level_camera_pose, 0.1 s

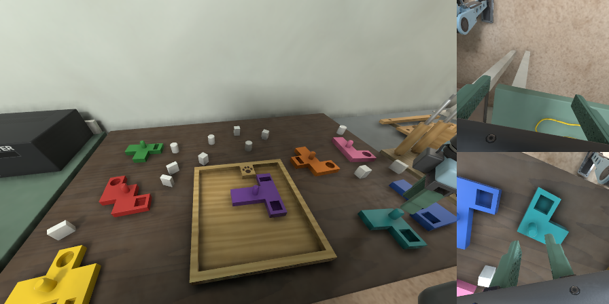R 389 288 179, 0 100 1, -73 0 -69, 33. L -499 257 -165, 0 100 0, -99 0 -16, 110. Base. Head -10 40. Camera 371, 0 65 76, 100 0 0
R597572295500600501427500431033 L375564209500600500401500484110 B500500500 E500500

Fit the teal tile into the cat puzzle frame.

R597573295
